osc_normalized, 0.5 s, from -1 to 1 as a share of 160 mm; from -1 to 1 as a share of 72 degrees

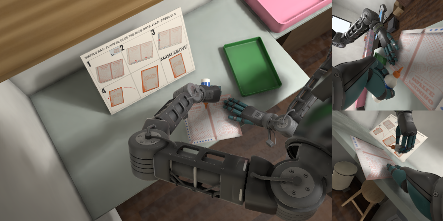R 212 -74 841, 21 0 -98, 98 4 21, 32, tips 55 104 74, 26 146 94, 4 157 98, -18 147 95. L 387 -31 951, 38 -40 -84, 79 61 8, 29, tips 15 -20 124, 21 -64 125, 4 -64 125, -12 -63 121. Base. Camera 195 457 2070, 23 -27 -94, -76 -65 0

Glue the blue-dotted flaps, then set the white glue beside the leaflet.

[0.000, 0.000, 0.000, 0.000, 0.000, 0.000, 0.68, 0.000, 0.000, 0.000, -0.003, -0.018, 0.020, 0.005, -0.023, 0.025, 0.000, -0.008, 0.004, -0.249, 0.194, 0.130, -0.184, -0.201, 0.032, 0.71, 0.000, 0.000, 0.000, 0.000, 0.000, 0.000, 0.000, 0.000, 0.000, 0.000, 0.000, 0.000, 0.000, 0.000, 0.000]
